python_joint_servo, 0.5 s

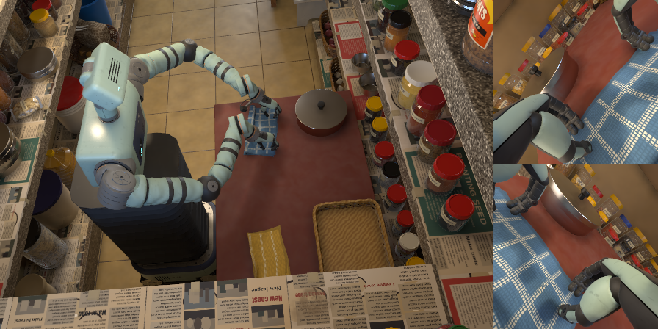R joints 65 3 -61 69 45 -98 104, 528 96 814, 1 -3 -100, 100 -2 1, 22, tips 13 22 105, 17 56 105, 4 57 105. L joints 46 58 -52 97 57 -62 60, 554 257 813, 1 3 -100, -98 19 0, 18, tips 11 -22 104, 17 -52 104, 3 -53 104. Torso joints 241. Base. Camera 557 -873 2270, -7 52 -85, 99 -4 -11
right.servo_j([1.138, 0.048, -1.067, 1.201, 0.791, -1.717, 1.809])
right.gripper.move(0.022)
right.move_thumb(0.013, 0.022, 0.105)
right.move_index(0.017, 0.056, 0.105)
right.move_middle(0.004, 0.057, 0.105)
left.servo_j([0.807, 1.013, -0.901, 1.695, 0.999, -1.089, 1.039])
left.gripper.move(0.018)
left.move_thumb(0.011, -0.022, 0.104)
left.move_index(0.017, -0.052, 0.104)
left.move_middle(0.003, -0.053, 0.104)
torso.move(0.241)
base.move(0.000, 0.000, 0.000)

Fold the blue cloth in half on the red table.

right.servo_j([1.082, 0.073, -1.024, 1.416, 0.819, -1.927, 1.909])
right.gripper.move(0.046)
right.move_thumb(0.013, 0.011, 0.104)
right.move_index(0.017, 0.069, 0.105)
right.move_middle(0.003, 0.068, 0.105)
left.servo_j([0.743, 1.138, -0.845, 1.884, 0.987, -1.121, 1.139])
left.gripper.move(0.036)
left.move_thumb(0.013, -0.013, 0.104)
left.move_index(0.018, -0.065, 0.105)
left.move_middle(0.003, -0.065, 0.105)
